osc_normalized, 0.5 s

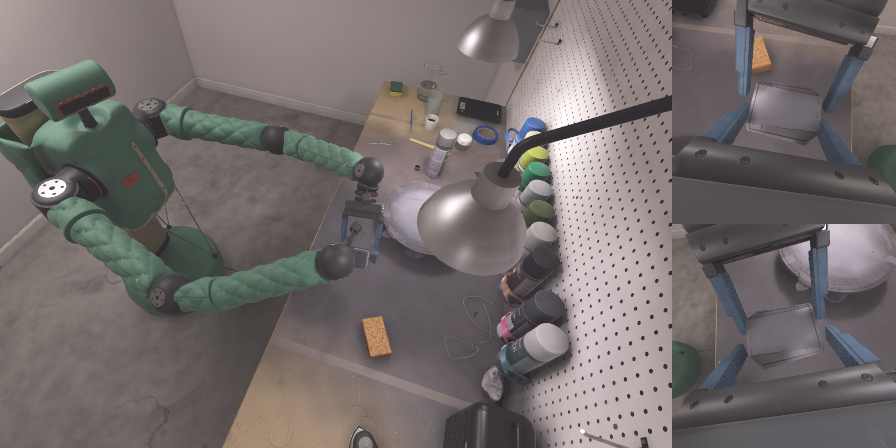R 1058 -134 147, 12 68 -73, 98 2 17, 110. L 1059 -94 149, 13 -68 -72, -99 -1 -17, 93. Camera 1128 -676 985, -15 59 -80, 95 31 5

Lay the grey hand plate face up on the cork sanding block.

[0.001, 0.011, -0.006, 0.001, 0.004, 0.001, -0.30, 0.000, 0.002, 0.000, 0.000, 0.000, 0.001, -0.51]
